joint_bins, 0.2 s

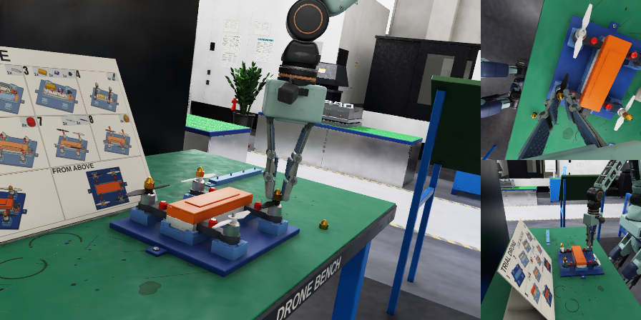R joints -28 26 0 113 0 41 -95, 425 209 90, 1 0 -100, 83 55 1, 15. Torso joints 345. Base. Camera 109 888 287, 50 -84 -21, -84 -53 13

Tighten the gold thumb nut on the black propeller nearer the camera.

120 128 119 128 133 128 161 20 128 128 128 128
